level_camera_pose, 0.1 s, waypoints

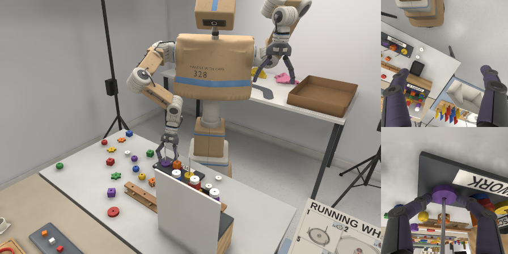R -113 798 1054, -16 90 -41, 93 0 -37, 41, tips 0 -30 146, 0 28 146. L 338 346 1003, 0 100 -3, 99 0 -11, 126, tips 0 75 146, 0 -74 147. Base. Camera 1630, 1 49 87, 100 -1 0
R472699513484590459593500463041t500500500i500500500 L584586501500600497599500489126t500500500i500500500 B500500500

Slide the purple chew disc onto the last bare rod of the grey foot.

R472696513484590459593500464056t500491500i500509500 L585586501499600497599500489126
